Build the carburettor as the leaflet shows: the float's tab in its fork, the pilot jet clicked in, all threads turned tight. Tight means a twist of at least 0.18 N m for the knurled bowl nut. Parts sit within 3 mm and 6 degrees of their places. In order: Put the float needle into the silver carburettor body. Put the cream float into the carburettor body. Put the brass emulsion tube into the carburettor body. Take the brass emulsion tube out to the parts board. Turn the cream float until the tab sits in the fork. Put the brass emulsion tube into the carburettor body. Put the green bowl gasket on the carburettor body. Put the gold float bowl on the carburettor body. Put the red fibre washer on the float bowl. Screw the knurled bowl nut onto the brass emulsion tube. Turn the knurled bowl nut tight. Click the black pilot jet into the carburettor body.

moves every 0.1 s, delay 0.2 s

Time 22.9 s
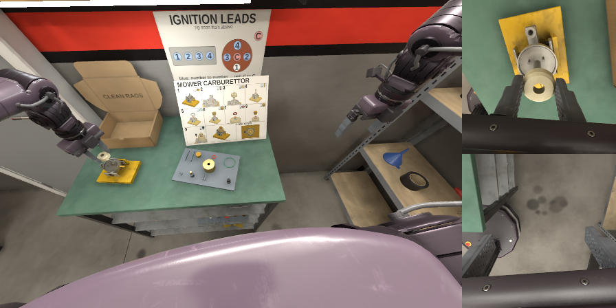C556 R598596332500600500598500519110e610507260 L372628329500600500532500595038e378539258

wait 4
L501499499
hold
hold
hold
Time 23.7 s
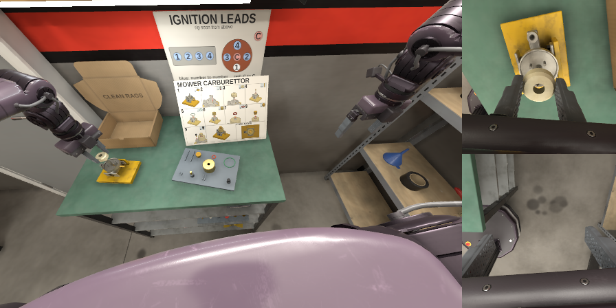C556 R598596332500600500598500519110e610507260 L371628329500600500532500595038e378539258

L501503498
L501507498500499500500
L500511499
L500514499
L500513498
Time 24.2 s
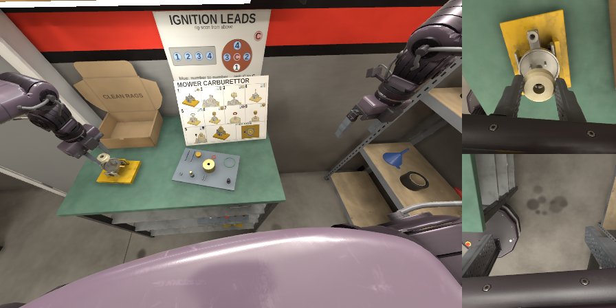C556 R598596332500600500598500519110e610507260 L371630329500600500531500595038e378540258

L500509499
L500505499
L500504499
L500504499
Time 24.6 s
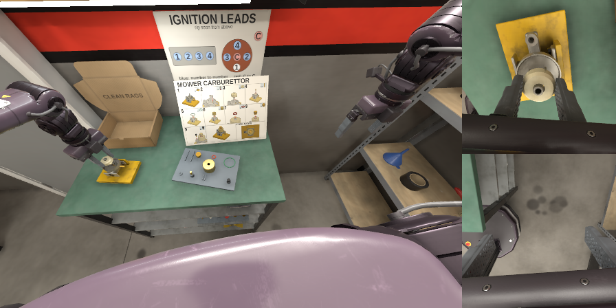C556 R598596332500600500598500519110e610507260 L371636329500600500531500595038e378542259

L500507499
hold
hold
L500503498
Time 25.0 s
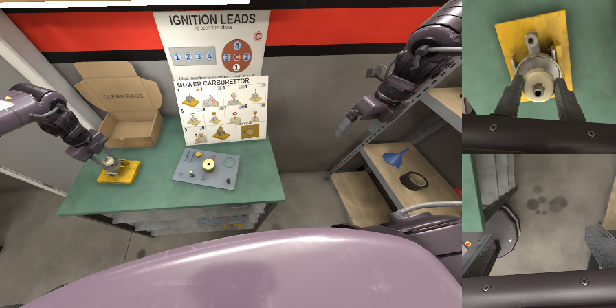C556 R598596333500600500598500519110e610507260 L371636330500600500531500595038e378543260

L500500498
L500498498500498501500
L500498498500496501500
L500500498501496500500
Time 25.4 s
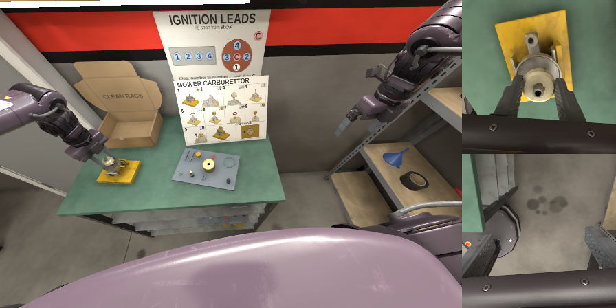C556 R598596333500600500598500519110e610507260 L371636329500600500531500595038e378543259

L500502498
L500502499
hold
hold
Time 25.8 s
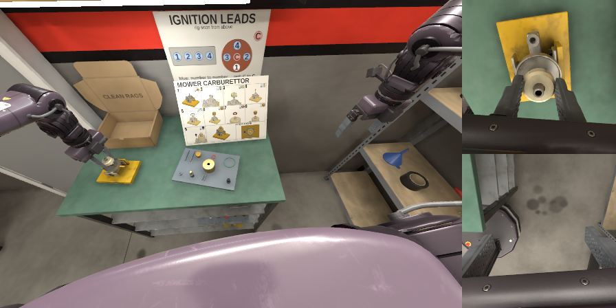C556 R598596332500600500598500519110e610507260 L371636329500600501526499596038e377543258

L500500499
L500498499500502500500
L500497499500506500500
L500498498500508500500e503495504
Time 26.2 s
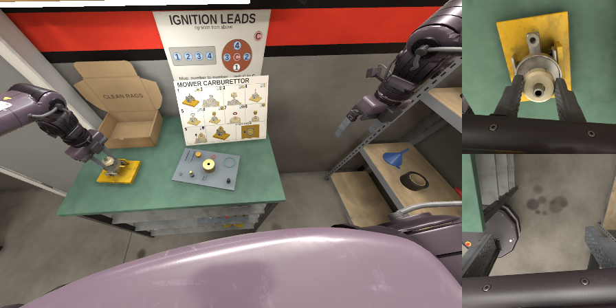C556 R598596333500600500598500519110e610507260 L371636329500600500528500596038e378543259

L500501498500506500500
L501503499500503500500
L501503499
hold
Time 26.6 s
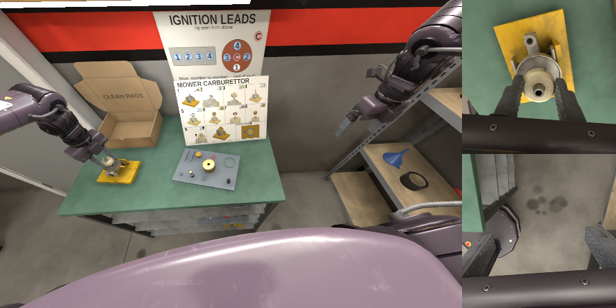C556 R598596332500600500598500519110e610508260 L371637329500600500536500593038e378542259

hold
hold
L500500499
L500502499
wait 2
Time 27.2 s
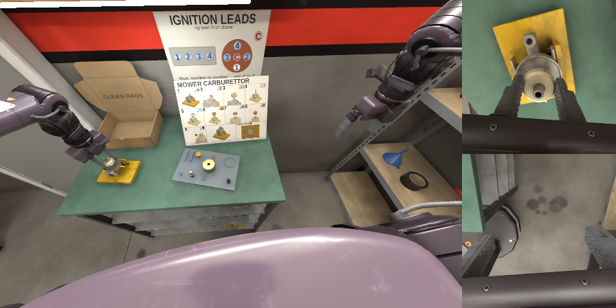C556 R598596332500600500598500519110e610507260 L371637329500600500536500593038e378542259

hold
L500499499500500500510
hold
hold
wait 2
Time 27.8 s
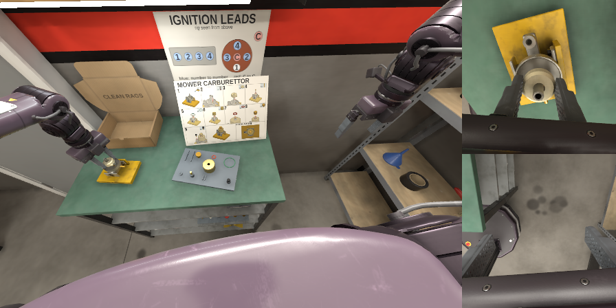C556 R598596332500600500598500519110e610507260 L371638329500600500536500593038e378542260

hold
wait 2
L500489498
L502479498500500500476
L512472498
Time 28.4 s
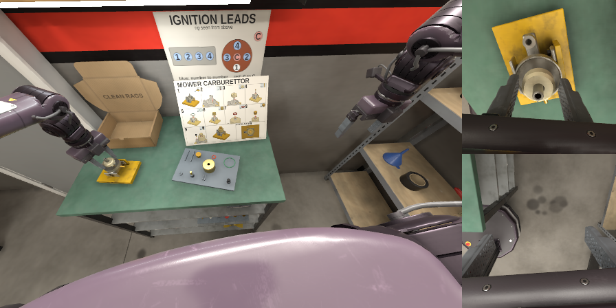C556 R598596332500600500598500519110e610507260 L371638329500600500536500593048e378542260

L524472497
L538483496500499500500
L549497495500498500500
L553507495500498500500
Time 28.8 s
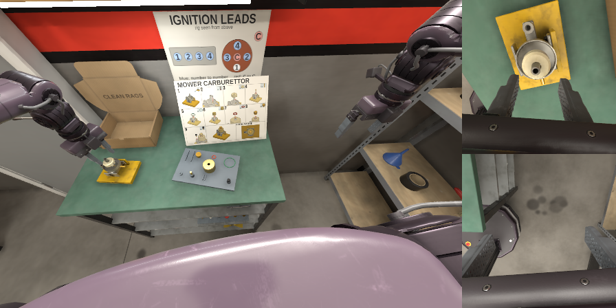C556 R598596332500600500598500519110e610508260 L377627329500600500536500593042e378538257

L552511496e508500513
L552513496500499500500
L552514496500498500500
L552515495500498499500
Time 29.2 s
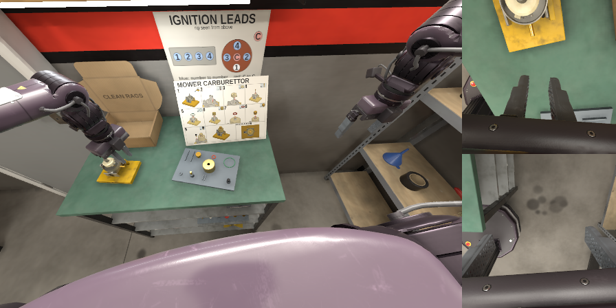C556 R598596333500600500598500519110e610507260 L398629328500600500534500594024e379538259

L551514495
L551514495500499499500
L551514495500498500500e521506525
L549514496500498500500e525506526
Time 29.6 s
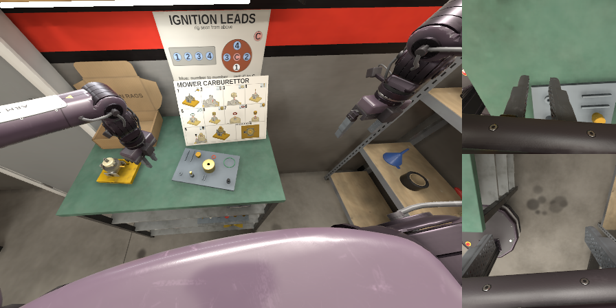C556 R598596332500600500598500519110e610507260 L421635326500600500531500595024e384541267

L546513496
L539511496500499499500
L531509496
L521506497
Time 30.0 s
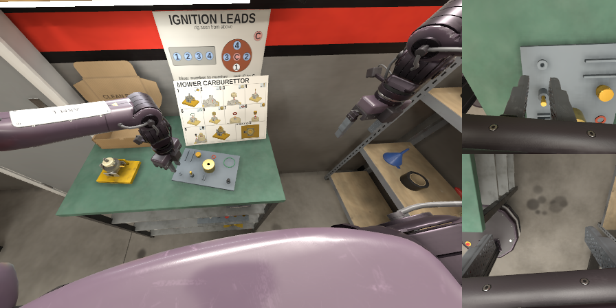C556 R598596332500600500598500519110e610507260 L443641325499600500529500596024e393544278

L513503498500499500500
L506501499
hold
hold
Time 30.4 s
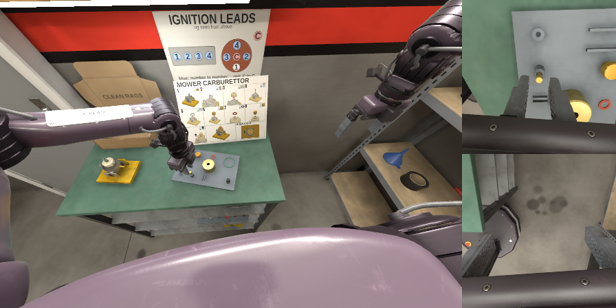C556 R598596332500600500598500519110e610507260 L453644324500600500528500596024e399547283

L499500498
hold
hold
L498499499
hold
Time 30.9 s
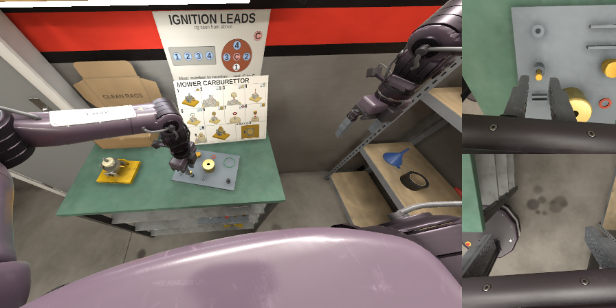C556 R598596332500600500598500519110e610507260 L454645324500600500528500596024e400547283

hold
hold
L499506498
L499512498501500500500
L499513498
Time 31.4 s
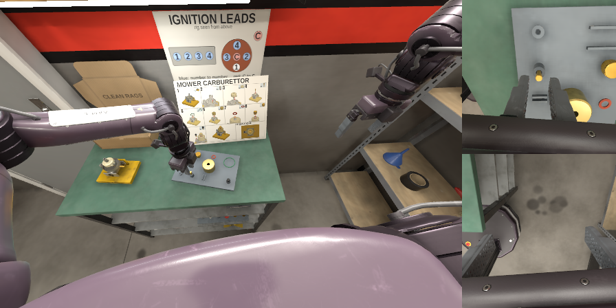C556 R598596332500600500598500519110e610507260 L454645324500600500528500596024e400547283

L499510499
L499506499
hold
hold
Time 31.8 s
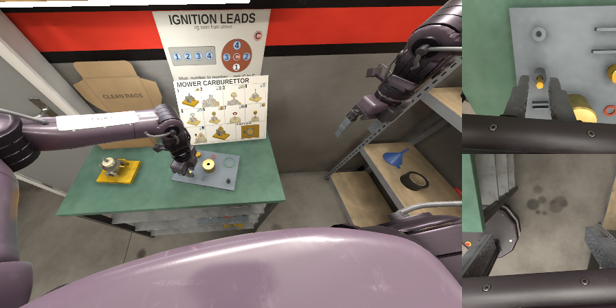C556 R598596332500600500598500519110e610507260 L454650324500600500528500596024e400550283

L500499499500500500476
hold
hold
hold
hold
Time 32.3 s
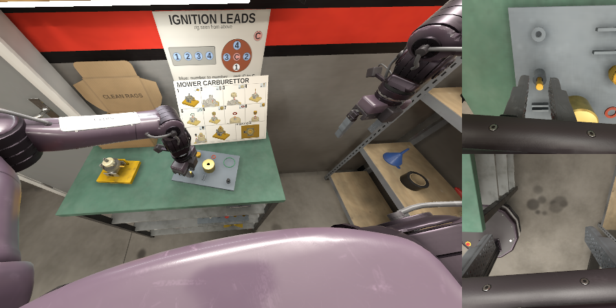C556 R598596332500600500598500519110e610507260 L454650324500600500528500596024e400550284

hold
hold
hold
L499491499
L499483499
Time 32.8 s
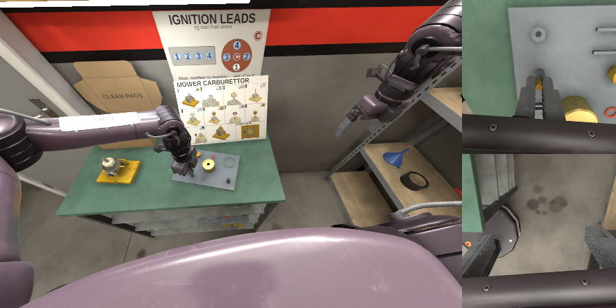C556 R598596332500600500598500519110e610507260 L454650324500600500528500596008e400550284

L498475498e499484498
L495470498e498475496
L482469500500499500500e491474490
L468473501500498500500e482480483
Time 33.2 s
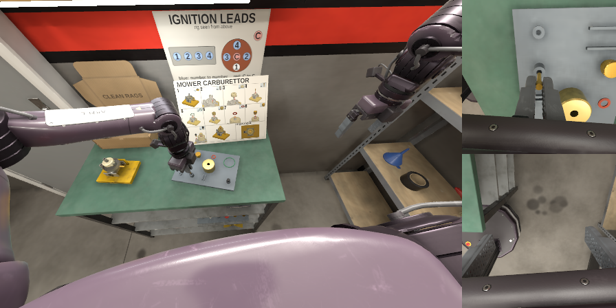C556 R598596332500600500598500519110e610507260 L453642324500600500528500596008e399546283

L456480501500497500500e479488480
L450487501499497500500e477494478
L448489502500496500500e479496478
L448489503500496500500e482496479
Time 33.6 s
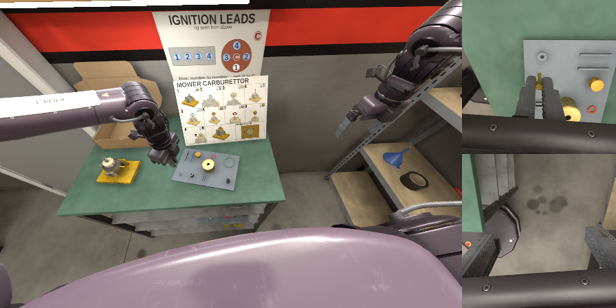C556 R598596332500600500598500519110e610507260 L439632325500600500524500597008e392537276

L449489502500496500500e485498481
L449489502500496500500e487498482
L449489502500497500500e489498484
L448489502500497500500e492498487
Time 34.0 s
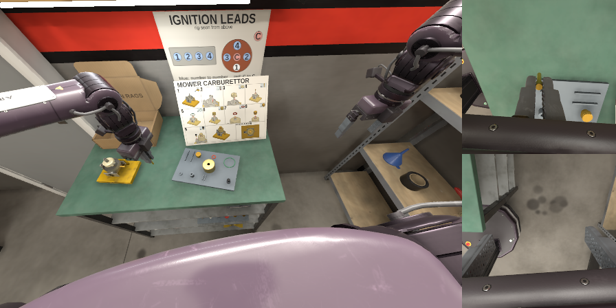C556 R598596332500600500598500519110e610507260 L416628326500600500518500598008e383536265

L449490502500496501500
L451491502500496501500
L454493502
L457496502500499500500
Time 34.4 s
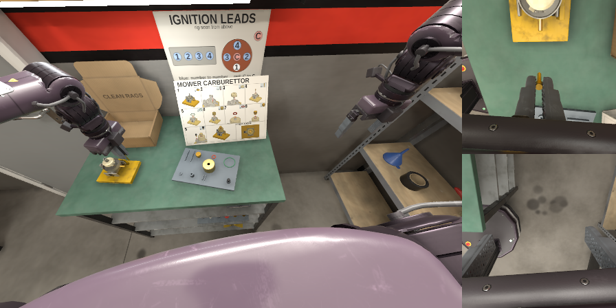C556 R598596332500600500598500519110e610507260 L394623327500600500513500599008e379535258

L463498501501499500500
L470500501501499501500
L478500500
L486500500
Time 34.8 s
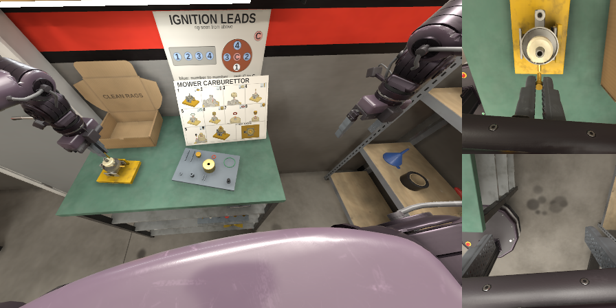C556 R598596332500600500598500519110e610507260 L377622328501600500511500599008e378535256

L493500499
hold
hold
hold
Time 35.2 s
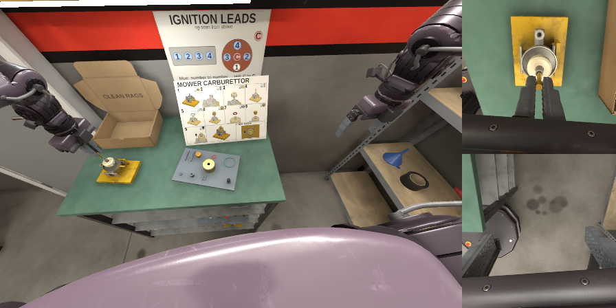C556 R598596332500600500598500519110e610507260 L371622329500600500511500599008e378536256

hold
hold
L501499500
L502499500
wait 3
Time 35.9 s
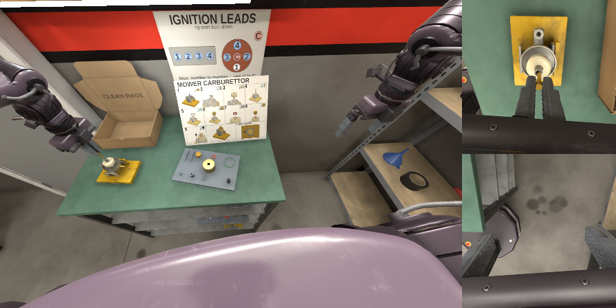C556 R598596332500600500598500519110e610507260 L371622329500600500511500599008e378536257

L500501498
L500503498
L500504498e502500504
L500505498e503499506
L500507499
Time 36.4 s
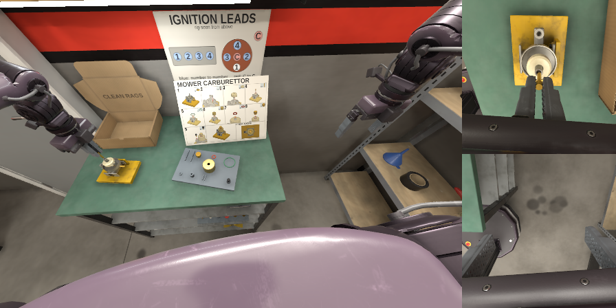C556 R598596332500600500598500519110e610507260 L371623329500600500511500599008e378536257

L500510499
L500511498
L500511498
L500509499
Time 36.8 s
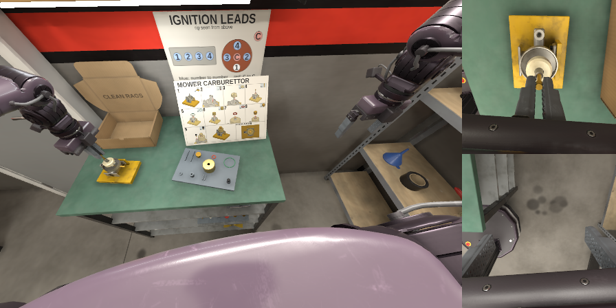C556 R598596332500600500598500519110e610507260 L371626329500600500511500599008e378537257

L500506499
L500503499
hold
hold
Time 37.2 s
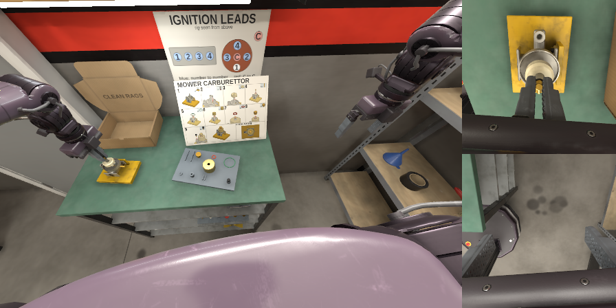C556 R598596332500600500598500519110e610507260 L371631329500600500511500599008e378539258

L500499498500500500510
hold
hold
hold
hold
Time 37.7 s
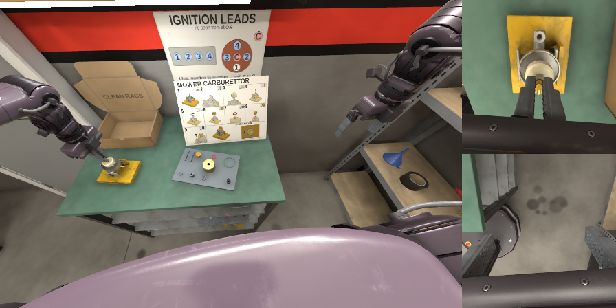C556 R598596332500600500598500519110e610507260 L371631329500600500511500599016e378539258

hold
hold
L501499500500500500482
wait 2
L500499498
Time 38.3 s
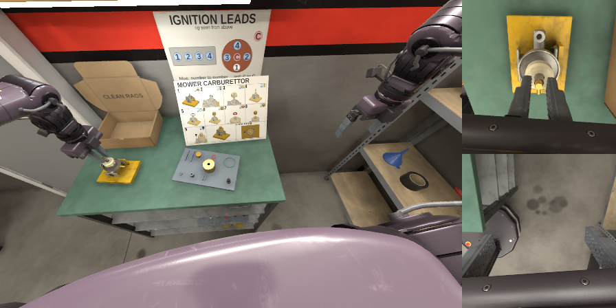C556 R598596332500600500598500519110e610507260 L372631329500600500511500599018e378539258

hold
hold
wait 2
L500491499
L500483499
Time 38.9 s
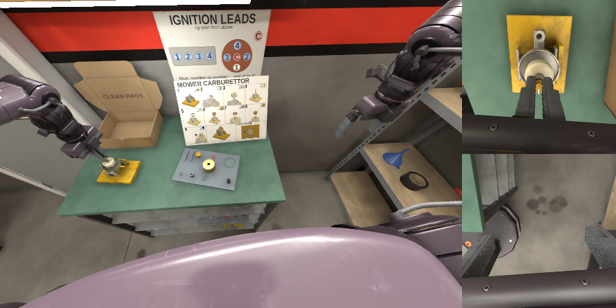C556 R598596332500600500598500519110e610507260 L372631329500600500511500599008e378539258

L500478498
L503476498
L515477498
L530481497
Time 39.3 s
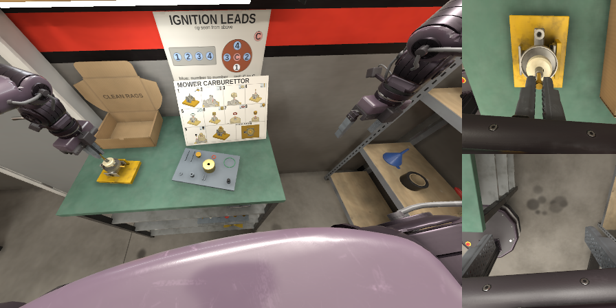C556 R598596332500600500598500519110e610507260 L372623329500600500511500599008e378536257

L543490496
L551500495e505496507
L554509495
L554513496
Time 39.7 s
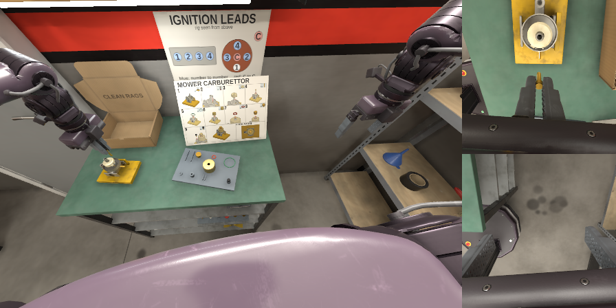C556 R598596332500600500598500519110e610507260 L386617328499600500511500599008e378534256

L553515495
L552516495
L552516495500500499500e514503521
L552515495
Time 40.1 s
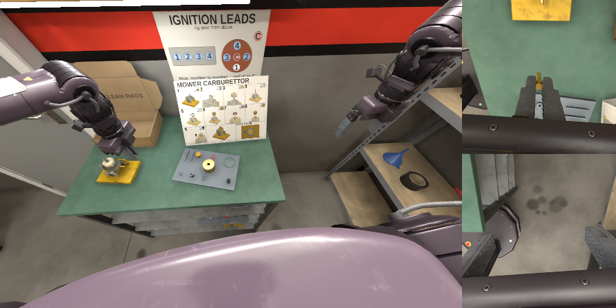C556 R598596332500600500598500519110e610507260 L412624326499600500511500599008e381535262

L552515495
L551516496
L548518496
L543520496e524510524
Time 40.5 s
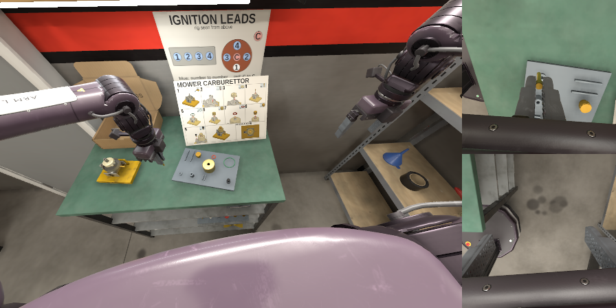C556 R598596332500600500598500519110e610507260 L433630325500600500511500599008e387536270

L534520496e522510520
L525520497e517511515
L516516498e513511511
L510511498e509506507
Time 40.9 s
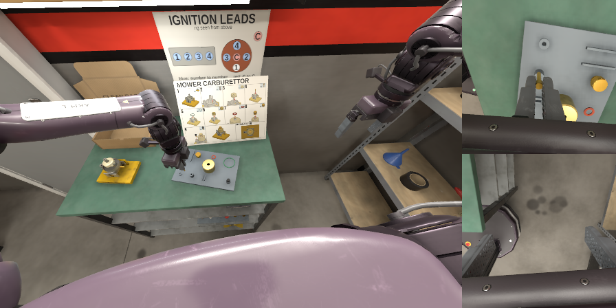C556 R598596332500600500598500519110e610507260 L450639324500600500511500599008e396541280

L505505498e505504504
Le503501502
hold
hold
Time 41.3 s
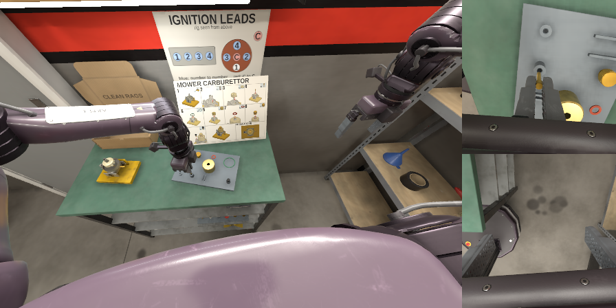C556 R598596332500600500598500519110e610508260 L454644324500600500511500599008e400544283

hold
hold
L498500499
L497500499
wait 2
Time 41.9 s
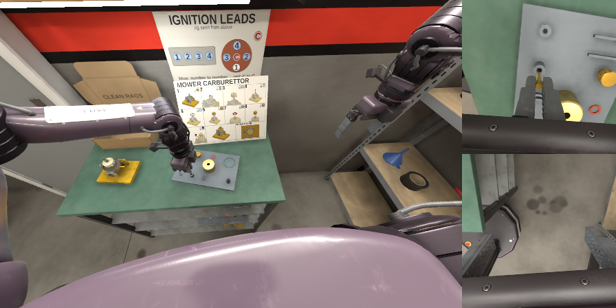C556 R598596332500600500598500519110e610507260 L454644324500600500511500599008e400543283

hold
L500501499
L500504499
L499506499
L499506499
